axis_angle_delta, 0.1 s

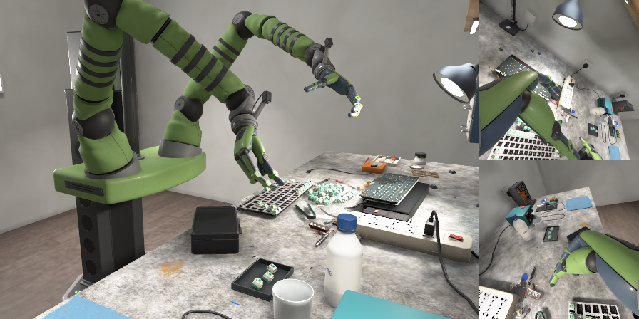R 677 -246 107, 66 7 -75, -11 -98 -19, 3, tips 16 26 146, 15 53 143, 6 34 80. L 710 33 280, 3 -91 -42, -87 -23 43, 118, tips 15 27 141, 23 -110 144, 6 -110 144. Camera 1005 -985 345, -48 85 -22, 87 50 1

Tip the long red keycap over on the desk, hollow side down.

right position: 1.4 2.7 -2.6; rotation: 0.77 0.51 -0.37 2.7; gripper: 0.0; thumb: -0.1 0.2 -0.1; index: -0.1 0.1 0.0; middle: 0.0 -0.1 0.0
left position: 0.0 0.0 0.0; rotation: -0.32 -0.57 -0.76 0.1
